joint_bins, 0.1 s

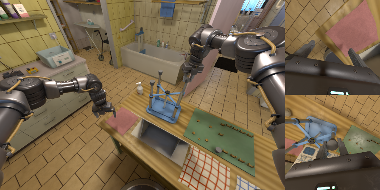R joints 106 19 -126 48 -73 30 121, 689 -331 302, 8 0 -100, -2 -100 0, 32. L joints 84 26 -106 82 -71 -3 146, 560 228 108, 0 0 -100, 0 -100 0, 110. Torso joints 714. Base. Camera 128 -3 729, 71 -3 -70, -5 -100 0

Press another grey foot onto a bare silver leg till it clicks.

131 129 130 132 126 127 129 61 128 129 128 130 128 127 129 255 128 128 128 128
